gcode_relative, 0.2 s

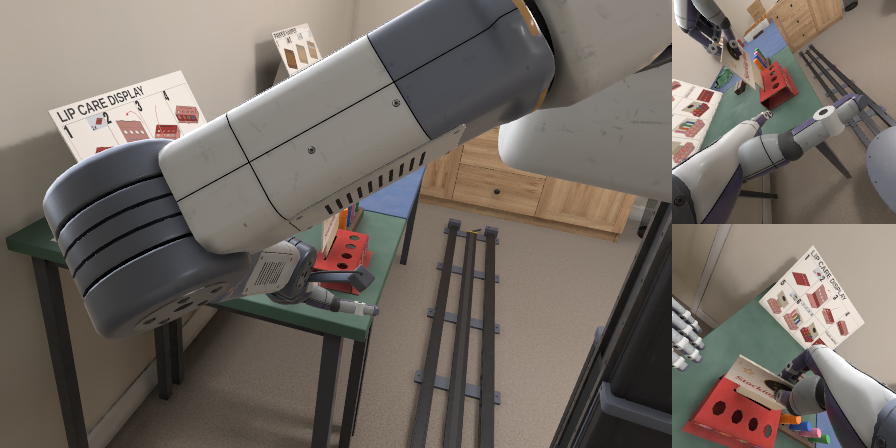R 397 -197 948, 5 -16 -99, 100 8 3, 0, tips 15 40 124, 23 52 126, 7 53 125, -10 43 56, -22 41 51. L 351 25 819, -4 -2 -100, -29 96 -1, 96, tips 123 -21 42, 27 -144 97, 4 -153 102, -18 -145 97, -39 -123 85. Base. Camera 113 626 1350, 28 -84 -46, -93 -36 10

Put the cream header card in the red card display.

T1 G91 G1 X0.8 Y-0.5 Z-4.9 A0.4 B0.0 C0.2 S0.0
